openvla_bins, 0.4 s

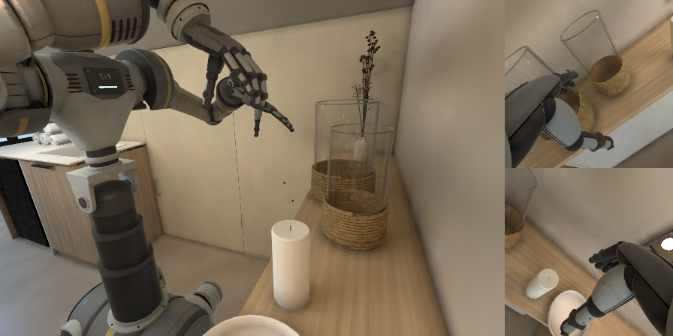R -31 -102 381, 6 95 31, 91 8 -41, 81, tips 13 -10 103, 18 89 104, 3 90 105, -11 90 102, -24 88 86. L 45 -110 771, 4 99 15, -88 -3 47, 81, tips 16 -5 105, 22 -118 85, 3 -119 94, -13 -112 91, -29 -99 77. Camera 1285, -6 -95 -31

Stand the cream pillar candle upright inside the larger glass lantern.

113 130 123 128 128 128 255 128 128 128 128 128 128 128 128 128 128 128 128 128 128 128 125 176 74 131 127 150 255 128 128 128 128 128 128 128 128 128 128 128 128 128 128 128
